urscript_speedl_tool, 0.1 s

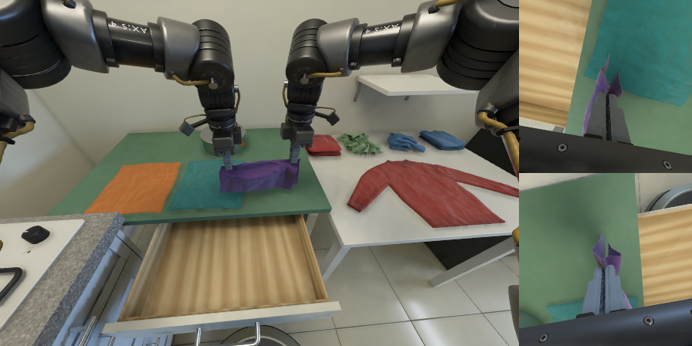R 105 318 431, 0 100 1, 13 1 -99, 2. L -92 320 400, 0 100 0, -13 0 99, 2. Base. Head -1 41. Camera 1318, 0 66 75, 100 0 0

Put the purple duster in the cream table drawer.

speedl(in_tool([-0.021, 0.122, 0.007, -0.02, 0.00, 0.13]), a=5) # right
rq_move(248) # right
speedl(in_tool([0.026, -0.110, 0.017, -0.03, 0.00, 0.11]), a=5) # left
rq_move(248) # left
set_base([0.000, 0.000, 0.00])
set_head([0.00, 0.00])
